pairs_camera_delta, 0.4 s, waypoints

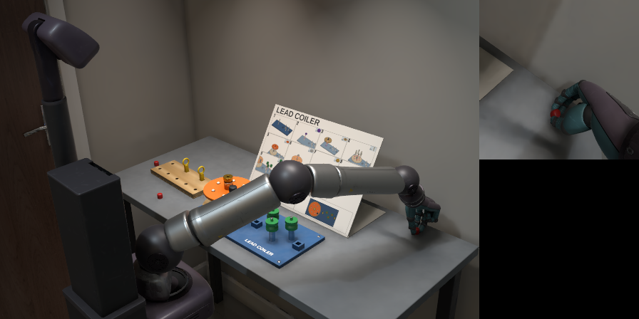R 505 197 1632, 5 90 44, 73 -33 59, 10, tips 15 34 125, 24 59 126, 6 59 126, -10 41 62, -21 40 56. Base. Camera 1733, -5 -90 -44

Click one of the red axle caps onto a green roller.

position x=-17 y=-19 z=-14 rotation rx=+0.1 ry=+2.8 rz=+1.6 grip=-10 thumb thumb_x=+2 thumb_y=+12 thumb_z=-4 index index_x=-1 index_y=-6 index_z=-2 middle middle_x=+0 middle_y=-7 middle_z=-3 ring ring_x=+0 ring_y=+0 ring_z=-4 little little_x=+0 little_y=+0 little_z=-3 | base forward=+0 left=+0 turn_left=+0.0
